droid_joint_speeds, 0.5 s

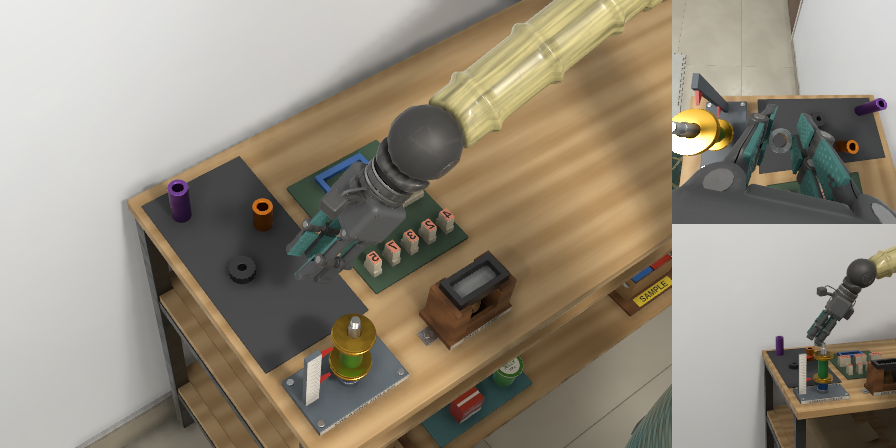R joints 119 23 69 119 92 39 28, 635 185 151, 19 52 -83, 94 -34 1, 29. Torso joints 532. Camera 102 615 1197, 44 -38 -82, -61 -79 4

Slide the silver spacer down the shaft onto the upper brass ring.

[0.09, -0.01, 0.20, 0.19, 0.24, 0.05, -0.19, 1.00, 0.004]
